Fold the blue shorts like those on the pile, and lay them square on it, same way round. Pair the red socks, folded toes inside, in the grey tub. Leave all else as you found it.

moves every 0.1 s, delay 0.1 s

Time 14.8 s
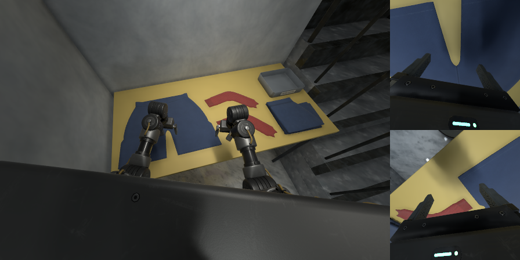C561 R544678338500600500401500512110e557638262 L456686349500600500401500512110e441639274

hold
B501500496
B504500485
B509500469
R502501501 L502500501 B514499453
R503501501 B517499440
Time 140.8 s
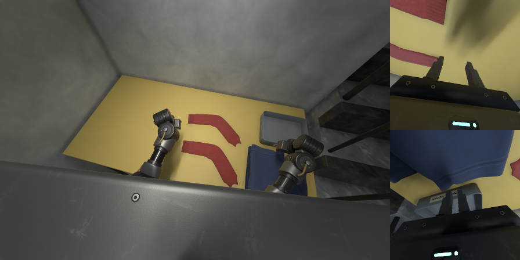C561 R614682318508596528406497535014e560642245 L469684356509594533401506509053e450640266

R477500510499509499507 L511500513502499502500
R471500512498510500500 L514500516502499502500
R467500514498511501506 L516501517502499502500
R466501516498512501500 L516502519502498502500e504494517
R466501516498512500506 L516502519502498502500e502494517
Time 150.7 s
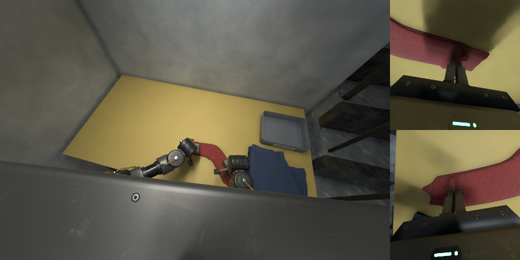C561 R545705291500600500457500590006e569643219 L494704334506591542401500515004e428641268

R503501495 L495501501
R502500495500500500508 L495501501500500500508
R502500495 L494501501
R502501496500500500508 L494500501500500500508
R502501496 L494500501
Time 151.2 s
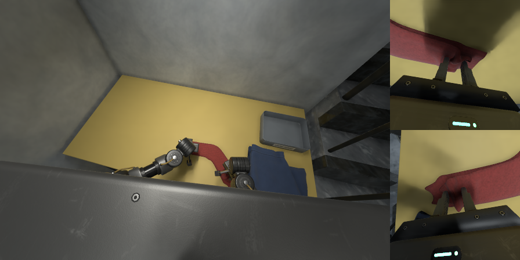C561 R546705289500600500457500590030e570642217 L492704335506591542401500515030e427641267

R502500496500500500507 L495501501500500500508
R502500496 L495501501
R502501496500500500507 L496500501500500500507
R502501496 L495501501
R502500496 L496501501
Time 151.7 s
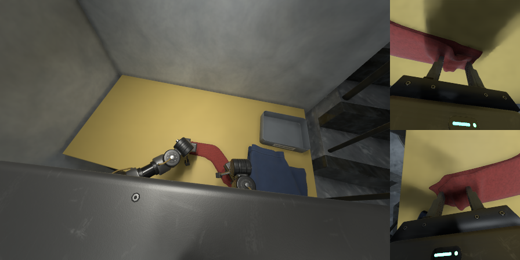C561 R547705287500600500457500590052e570642215 L489704335506591542401500515052e425641266

hold
hold
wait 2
R501501500 L499501500
R500502500499500500495 L500502500500500500495
R499502501 L501502500
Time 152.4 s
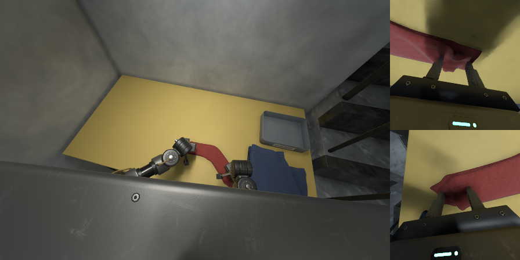C561 R547705286500600500457500590052e571642213 L488704335507590542401500515052e424641265

R499502503 L503502500
R498502504500500500495 L504502500500500501495
R498501505 L505501499
R498501505500500500495 L505501499499500500495e501499504
R498501505 L505502499e502499504
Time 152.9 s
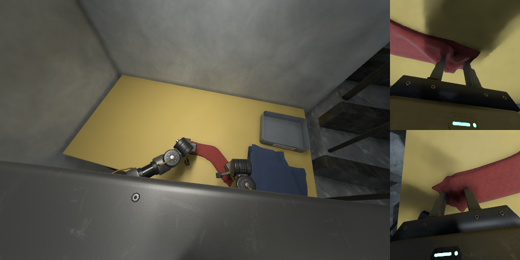C561 R547705287500600500457500590042e570642215 L489704335507590542401500515042e425641266

R498501504500500499495 L504502500500500500495e503499503
R497502504 L506501500
R497502505500500500495 L507501499500500500495
R497501507 L508502499
R498501505499500500495 L505502500500501501495
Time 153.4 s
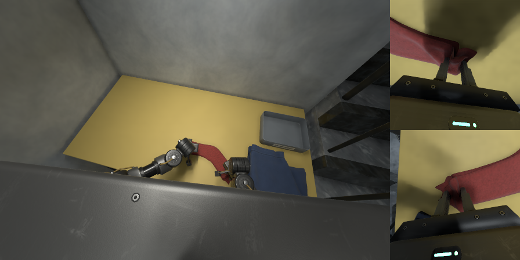C561 R546705290500600500457500590027e570643217 L492704335507590542401501515027e426641268

hold
R499501501500500500495 L500501501500500500495
hold
R500502500500500500495 L500502500500500500495
hold
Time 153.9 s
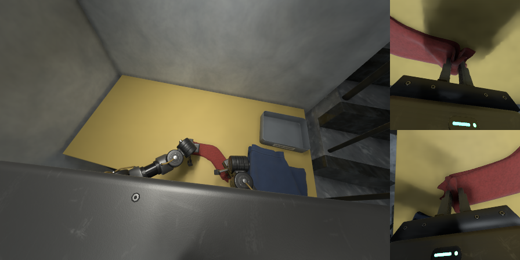C561 R545705291500600500457500590017e569643219 L493704334507590542401500515018e427641268

R500501500500500500496 L500502500500500500496
hold
R500502500500500500497 L500502500499500500497
hold
L500502500500500501497
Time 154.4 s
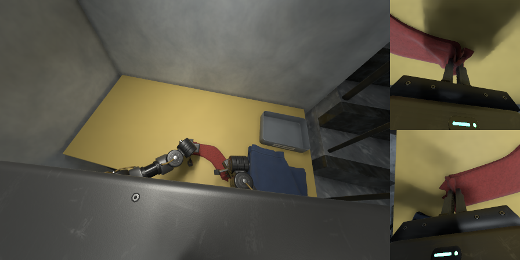C561 R545705291500600501457499590006e569643219 L493704334507590542401501515009e427641268

hold
hold
hold
hold
R500499500 L499501501499500498500
R500496500 L499500500499500496500
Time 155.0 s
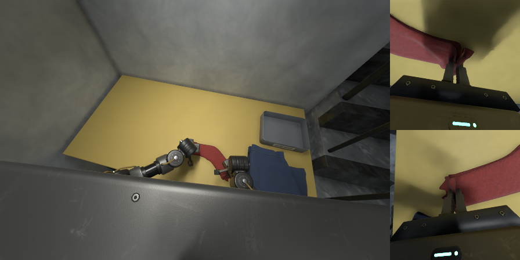C561 R545705291500600501457499590006e569643219 L493704334507590542401500515008e427640268

R499492501499499500500 L500499500498500494500
R498489503499498500500 L500497500498500492500
R496487505500498500500 L501496500498500489500
R495486507500497500500 L500496500497500488500
R494486508500497500500 L500496501497501488500
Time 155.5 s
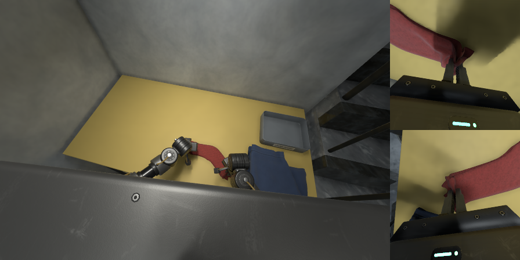C561 R544701292500600500455500590006e571643220 L493703334517590539402512515008e428642260

R493487511500497500500 L500497501497501487500
R490488514500496500500 L499498500496500487500
R487490516500495500500 L500498500496500487500
R487493518500495500500 L500499500496501488500
R486497518500496500500 L500499500497501489500
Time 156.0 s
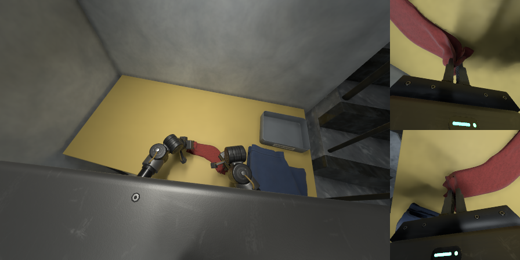C561 R540695298500600500450500586006e572643228 L493701334537587534407534514008e434643251

R486501518500496500500 L500500500498500491500
R486504518500495500500 L500500500499500492500
R487507517500495501500 L500500499499500493500
R489509515500496501500 L500499500499500495500
R491511511500497500500
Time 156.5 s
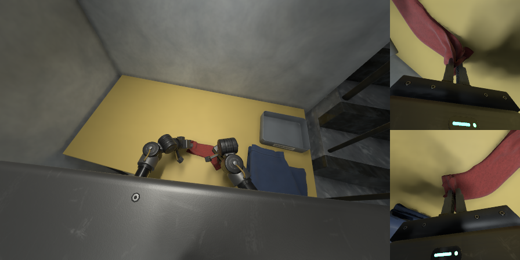C561 R533696307500600500442500582006e565643237 L493701334551581530414549513007e436643251

R494512509
R496511506
R498509503501499500500
R499505501
hold
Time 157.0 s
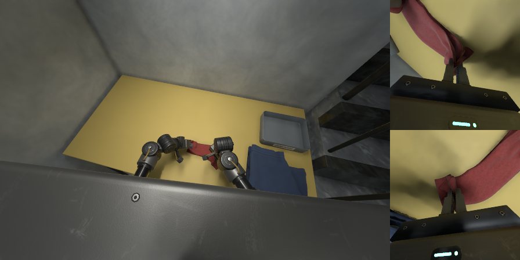C561 R530701311500600500440500580006e561643240 L493701334552580530414550513007e436643251

hold
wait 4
R500500500500500500516
hold
hold
hold
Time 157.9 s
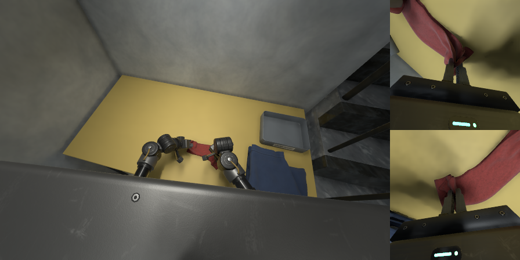C561 R530701311500600500440500580009e560643240 L493701334552580530414550513007e436643251

hold
hold
R499500500500500500516
R498500502
R497500505500500500517
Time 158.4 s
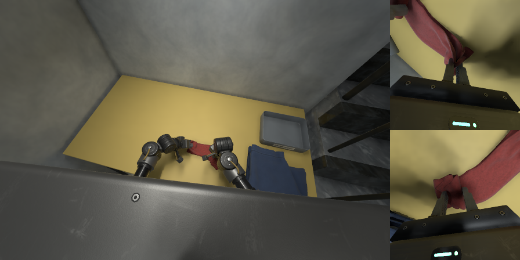C561 R530701311500600500440500580038e560643240 L493701334552580530414550513007e436643251

R495500507
R494500508500500500506
R494500508
R495500507
R495499506
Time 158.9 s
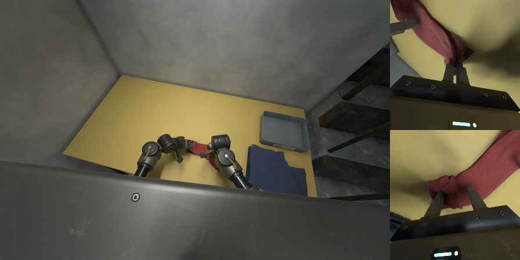C561 R528701315500600500440500580057e558642244 L493701334552580530414550513007e436643251

R496499505
hold
hold
hold
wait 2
R501497498500500500495
